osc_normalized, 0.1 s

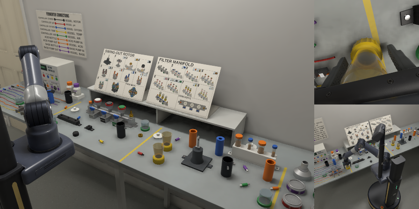R 371 444 30, 0 0 -100, -1 -100 0, 82. Base. Camera -588 -1071 853, 76 48 -43, 53 -85 -1

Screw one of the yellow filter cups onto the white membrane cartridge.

[-0.001, 0.000, -0.002, 0.000, 0.000, 0.000, -0.50, 0.000, 0.000, 0.000]
